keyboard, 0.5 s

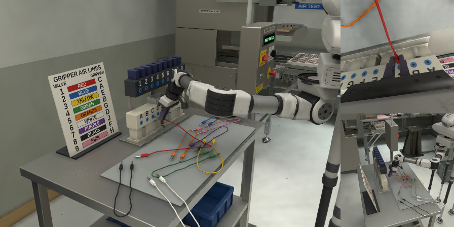R -37 543 1385, -36 90 24, -54 1 -84, 13. Base. Camera 652, 0 35 93, 100 0 0

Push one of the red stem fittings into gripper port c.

> a17 w11 x13
